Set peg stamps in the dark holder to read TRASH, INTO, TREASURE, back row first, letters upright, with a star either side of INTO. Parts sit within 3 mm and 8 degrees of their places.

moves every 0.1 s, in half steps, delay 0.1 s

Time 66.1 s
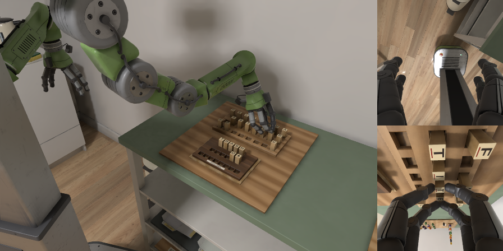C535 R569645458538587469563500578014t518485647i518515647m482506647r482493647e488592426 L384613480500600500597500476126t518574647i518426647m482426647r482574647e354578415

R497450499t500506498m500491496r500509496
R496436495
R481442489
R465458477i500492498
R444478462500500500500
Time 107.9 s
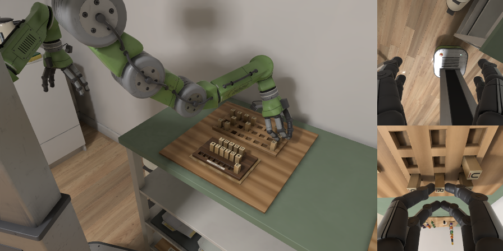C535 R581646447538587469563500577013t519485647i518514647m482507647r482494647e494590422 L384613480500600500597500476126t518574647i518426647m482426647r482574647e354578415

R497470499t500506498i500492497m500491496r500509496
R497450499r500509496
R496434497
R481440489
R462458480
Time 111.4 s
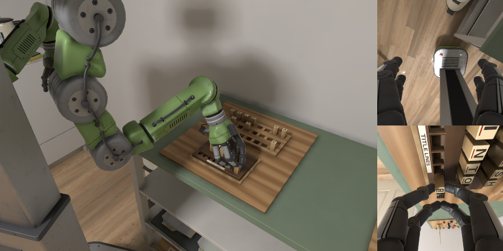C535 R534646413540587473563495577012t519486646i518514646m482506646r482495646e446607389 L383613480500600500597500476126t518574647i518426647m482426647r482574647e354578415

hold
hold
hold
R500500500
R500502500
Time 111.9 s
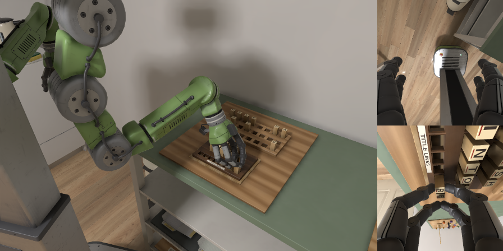C535 R534646413541587473563495578012t519486646i518514646m482506646r482495646e446607389 L384613480500600500597500476126t518574647i518426647m482426647r482574647e354578415

hold
hold
hold
Rt500503499i500496499m500495498r500505498
R499500498t501500500i500500501m500499500r500501500
Rt500499500i500501500m500501500r500499500
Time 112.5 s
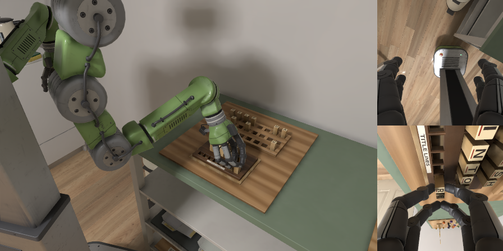C535 R534646413541587473563495578012t519486646i518514647m482506647r482494647e446607389 L383613480500600500597500476126t518574647i518426647m482426647r482574647e354578415

Rt500498500i500501500m500502500r500498500
Rt500498499i500502499m500502499r500498499
R499498498t500497500i500503500m500503500r500497500
R500480500t500496500i500506500m500509500r500491500
R504462503i500507500m500509500r500490500
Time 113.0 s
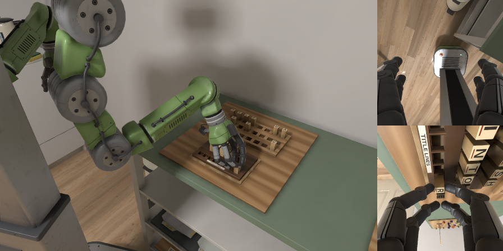C535 R534645413541587473563495578018t519482646i518516646m482510647r482491647e446607389 L383613480500600500597500476126t518574647i518426647m482426647r482574647e354578415

R517460516t499500500i500503500
R532470531498500501500i500499500
R554484552t500502500i500497500
R570490568499500503500
R579496578499500503500
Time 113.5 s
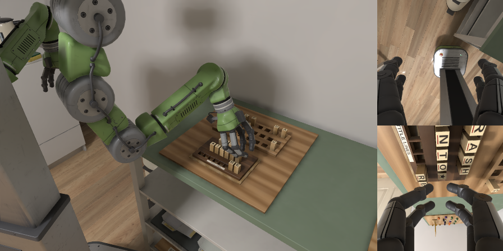C535 R542638421540587472563496578021t518482646i518519646m482518646r482482646e455606395 L383613480500600500597500476126t518574647i518426647m482426647r482574647e354578415

R580498579
R577498578498498501500
R575496578
R575496578500500500500
R576498577500500500500
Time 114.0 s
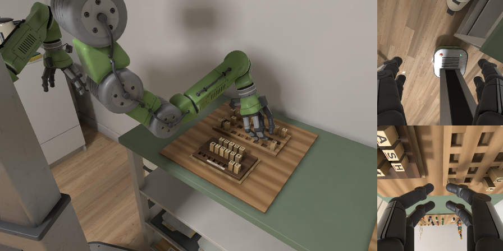C535 R563638442538587470563499578020t519482646i518518646m482518646r482482646e477600412 L384613481500600500597500476126t518574647i518426647m482426647r482574647e354578415

R576498577
R574498576500498500500
R560506562
R544514546
R519524522
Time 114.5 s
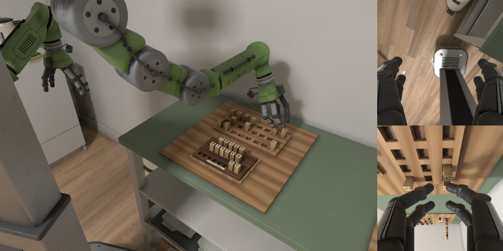C535 R582640461537587468563501577020t519482646i518518646m482518646r482482646e499582431 L384613481500600500597500476126t518574647i518426647m482426647r482574647e354578415

R505526506
R496526497
R496518497
R497512499
hold
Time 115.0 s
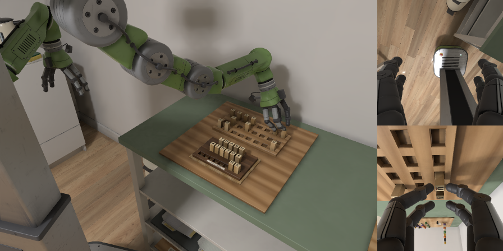C535 R583645462538587469563500578020t519482646i518518646m482518646r482482646e500581432 L384613480500600500597500476126t518574647i518426647m482426647r482574647e354578415

hold
hold
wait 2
R496496497
R496496495
hold
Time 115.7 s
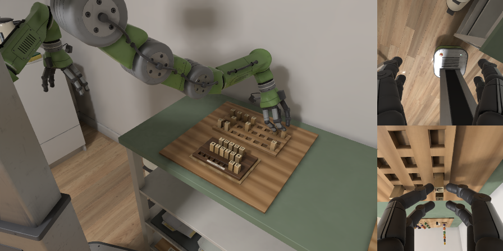C535 R583645462538587469563500578020t519482646i518518646m482518646r482482646e499582432 L384613480500600500597500476126t518574647i518426647m482426647r482574647e354578415

R496496497
R497496499
hold
R497498499t500504500i500496500m500495500r500505500
R497500499
Rt500504500i500496500
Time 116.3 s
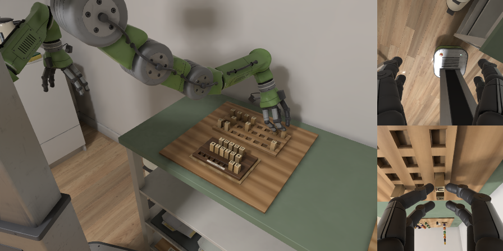C535 R582645462538587469563500578018t519483646i518517646m482517646r482483646e499582432 L384613480500600500597500476126t518574647i518426647m482426647r482574647e354578415

Ri500495500m500495500r500505500
R497498499t500499500i500501500m500495500r500505500
Ri500501500m500495500r500505500
Rm500495500r500505500
Rm500495500r500505500
